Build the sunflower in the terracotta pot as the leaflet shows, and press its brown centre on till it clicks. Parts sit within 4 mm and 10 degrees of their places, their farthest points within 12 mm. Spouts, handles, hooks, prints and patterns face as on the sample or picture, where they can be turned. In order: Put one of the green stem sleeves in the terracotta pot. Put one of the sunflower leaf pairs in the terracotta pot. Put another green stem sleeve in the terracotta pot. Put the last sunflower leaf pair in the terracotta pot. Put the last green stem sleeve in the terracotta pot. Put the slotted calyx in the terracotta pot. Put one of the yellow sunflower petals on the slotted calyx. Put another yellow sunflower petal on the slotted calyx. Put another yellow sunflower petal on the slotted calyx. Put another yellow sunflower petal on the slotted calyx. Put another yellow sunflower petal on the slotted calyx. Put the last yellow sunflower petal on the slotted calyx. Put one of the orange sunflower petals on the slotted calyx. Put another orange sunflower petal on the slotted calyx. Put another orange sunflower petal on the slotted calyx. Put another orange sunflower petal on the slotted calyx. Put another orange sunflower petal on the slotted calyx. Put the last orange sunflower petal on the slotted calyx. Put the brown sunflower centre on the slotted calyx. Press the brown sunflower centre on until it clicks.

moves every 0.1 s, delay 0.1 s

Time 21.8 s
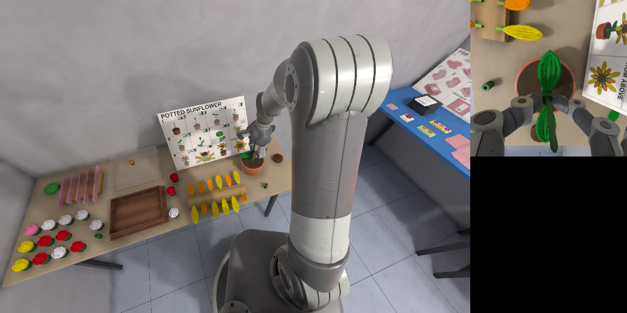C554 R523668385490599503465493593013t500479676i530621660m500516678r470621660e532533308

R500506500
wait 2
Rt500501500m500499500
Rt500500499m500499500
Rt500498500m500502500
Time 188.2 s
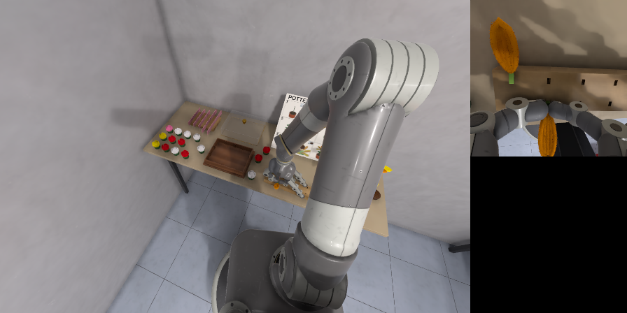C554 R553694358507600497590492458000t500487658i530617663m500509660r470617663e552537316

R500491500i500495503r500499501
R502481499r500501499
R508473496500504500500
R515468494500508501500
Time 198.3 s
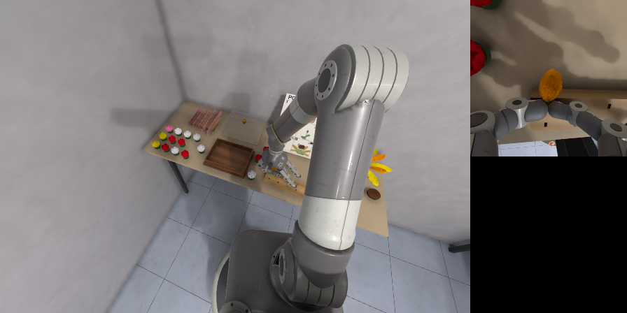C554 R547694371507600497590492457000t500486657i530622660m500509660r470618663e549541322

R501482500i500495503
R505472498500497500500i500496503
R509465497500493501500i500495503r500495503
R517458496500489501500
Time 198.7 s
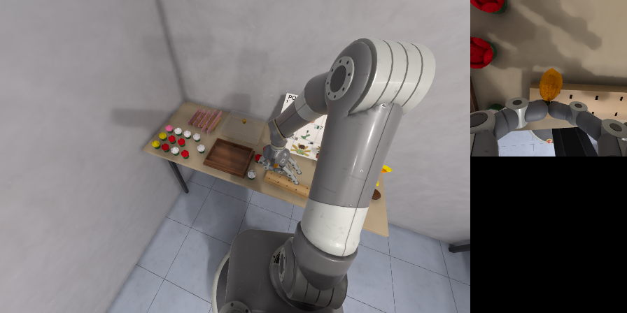C554 R548684370507600497591492460000t500487658i530614665m500509660r470616664e551537316

R523454494500485500500i500497502
R527453494500482500500
R528455494499482500500
R531457496499482500500
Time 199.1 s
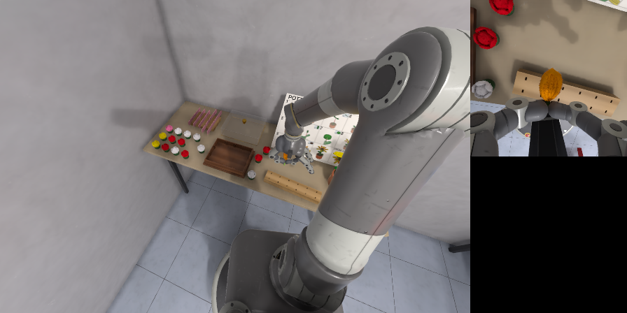C554 R559664368507600500598493483000t500487658i530611667m500509660r470611667e553528299

R533458498499481500500
R536459501499481500500
R538462503499482500500
R542467506500483500500
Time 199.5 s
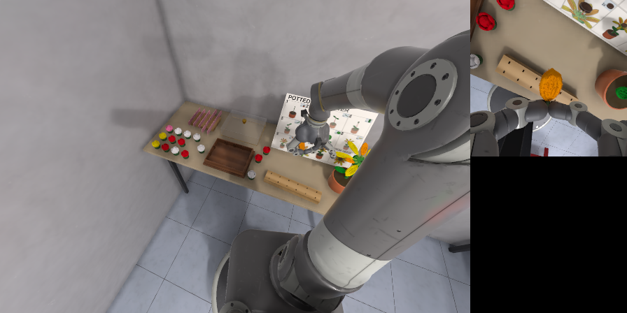C554 R571648367507600501599493508000t500487658i530611667m500509660r470611667e553524286

R546473508500483500500
R550482507499483500500
R553491505499484500500
R554499502500485500500
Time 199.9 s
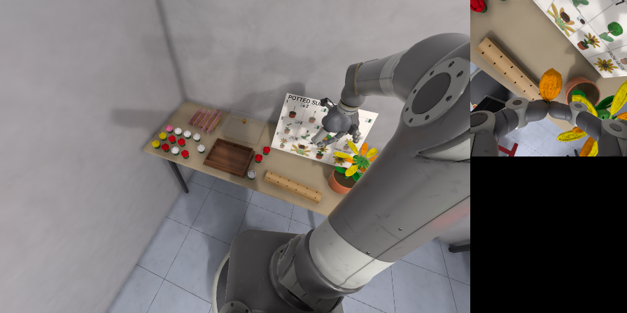C554 R594635371506600503593494536000t500487658i530611667m500509660r470611667e556524285

R554506497500486500500
R550513494500486500500e526508508
R545518493501487500500e526508506
R533519493501490499500e520507505
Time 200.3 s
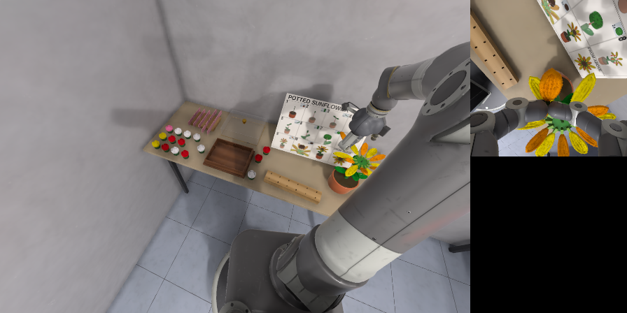C554 R617639369504600504583495556000t500487658i530611667m500509660r470611667e567527290

R519517495500493499500
R507510498
hold
hold
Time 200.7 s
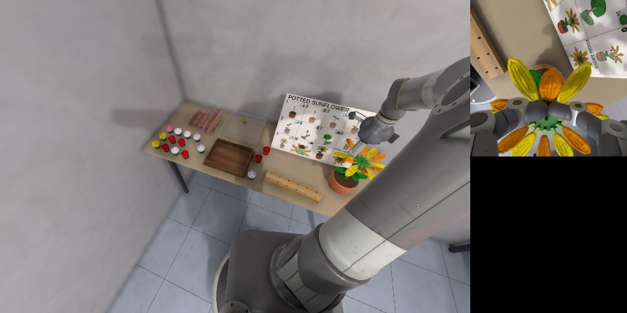C554 R624645368504600504578494563000t500487658i530611667m500509660r470611667e573530292

hold
R502501498
R505502495499499500500
R506502493
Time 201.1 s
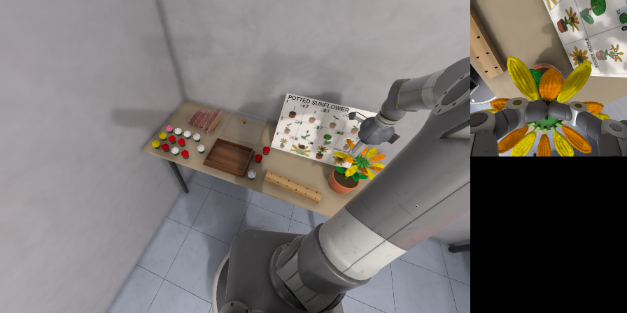C554 R625645367504600504578494563000t500487658i530611667m500509660r470611667e573530292

R506503494499499501500
R503503497
R501504499499500500500
R499506500
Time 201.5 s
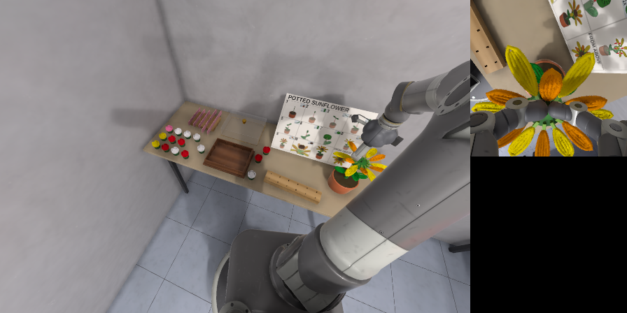C554 R627647365503600503577496564000t500487658i530611667m500509660r470611667e574530292

R499506500
R500504500
hold
hold
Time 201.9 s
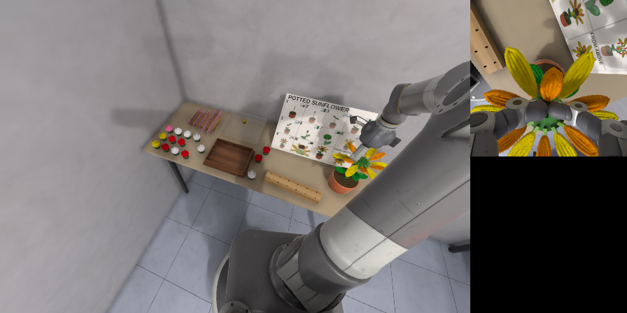C554 R627648365504600502577496564000t500487658i530611667m500509660r470611667e575531293

R500501500
R500496500
R499491502
R495492507
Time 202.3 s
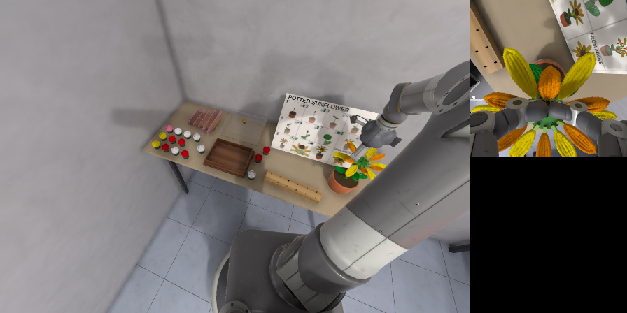C554 R627648365504600502577496564000t500487658i530611667m500509660r470611667e575531292

R491496511
R493499509
hold
hold
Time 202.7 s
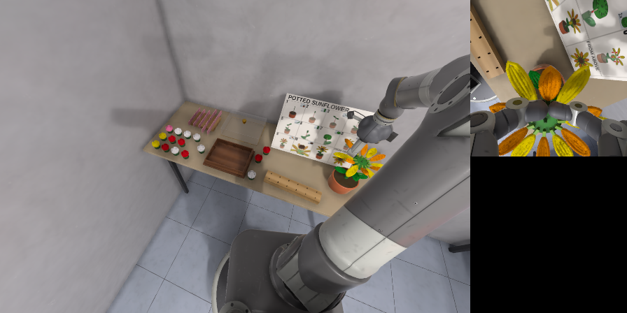C554 R624645369504600502577496564000t500487658i530611667m500509660r470611667e574531293

hold
R504501496502500501500
R507502492503500502500
R508502490504501503500
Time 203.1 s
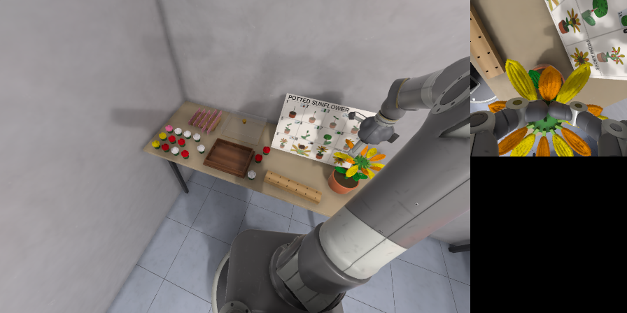C554 R625646367503600504577495564000t500487658i530611667m500509660r470611667e574531293

R507502491504501502500
R504503495502500501500
R501504498
R501505500
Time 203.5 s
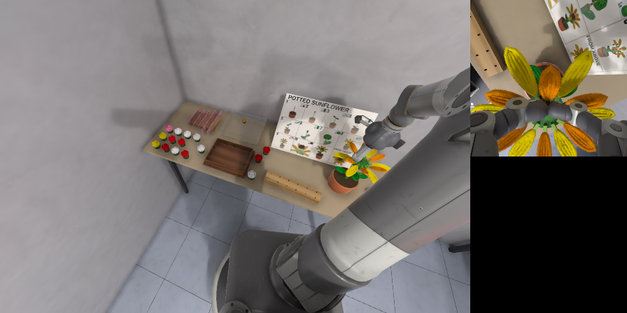C554 R627647365500600508577495563000t500487658i530611667m500509660r470611667e575530290

R500506500
hold
hold
R500500500
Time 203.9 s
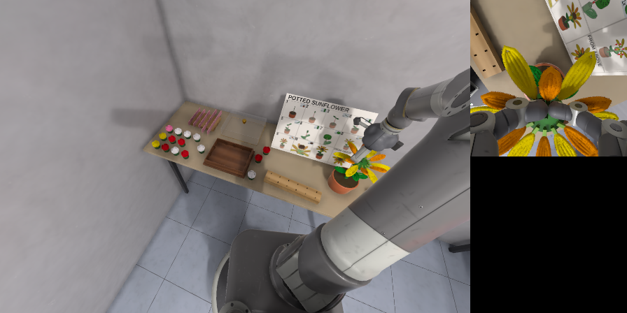C554 R627649365500600508577495563000t500487658i530611667m500509660r470611667e576531291

hold
hold
hold
hold
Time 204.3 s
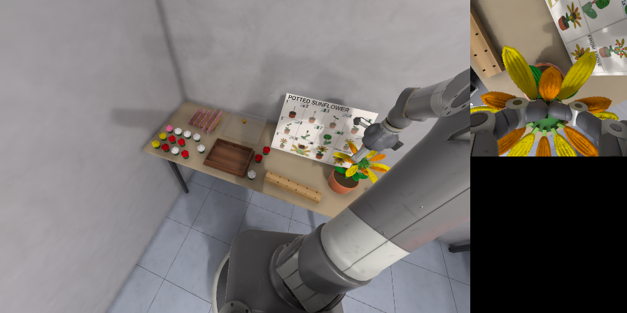C554 R627649365500600508577495563000t500487658i530611667m500509660r470611667e576531291

hold
hold
hold
hold
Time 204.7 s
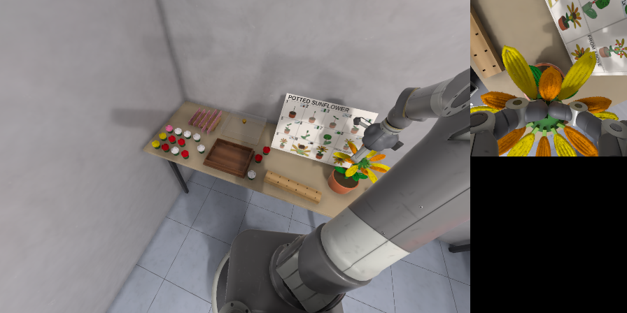C554 R627649365500600508577495563000t500487658i530611667m500509660r470611667e576531291

hold
R500501500500499500500
R500502500500498500500
hold
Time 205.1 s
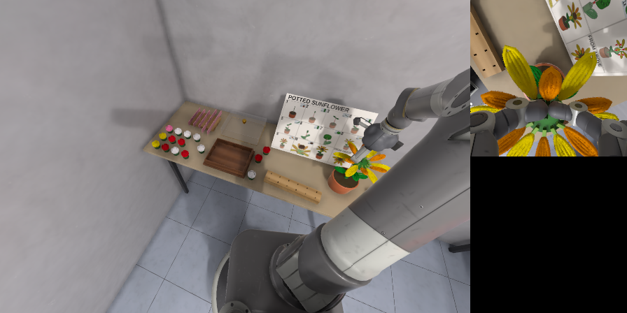C554 R627649365500600508577495563000t500487658i530611667m500509660r470611667e576531291

hold
hold
hold
hold
